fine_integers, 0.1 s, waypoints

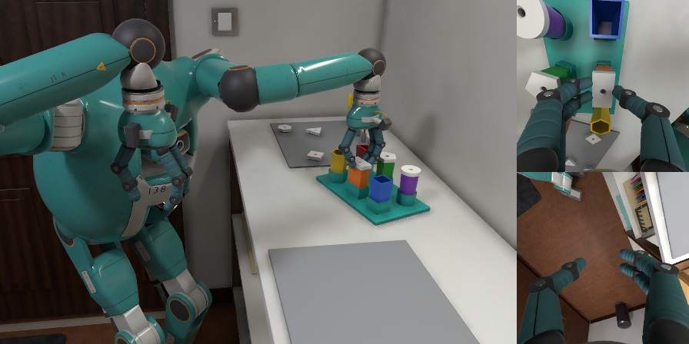R 401 -273 1068, 0 0 -100, 95 31 0, 48, tips 0 -33 145, 12 32 147, -12 33 146. L 507 287 954, 1 0 -100, -48 -88 -1, 25, tips 0 21 145, 12 -21 146, -12 -21 146. Base. Camera 922 -712 1434, -53 73 -44, 81 59 1
40077,-27334,106815,18372,25420,-33,4835,0,-3316,14517,1151,3200,14655,-1151,3258,14621,50696,28693,95409,-30377,7801,-189,2510,0,2137,14467,1152,-2082,14644,-1152,-2084,14624,0,0,0

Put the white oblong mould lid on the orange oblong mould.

40108,-27308,106771,18371,25421,-35,4838,0,-3326,14514,1152,3227,14607,-1152,3235,14620,50692,28683,95646,-30447,7822,-111,2902,0,2409,14503,1151,-2278,14647,-1152,-2302,14627,-8,10,0
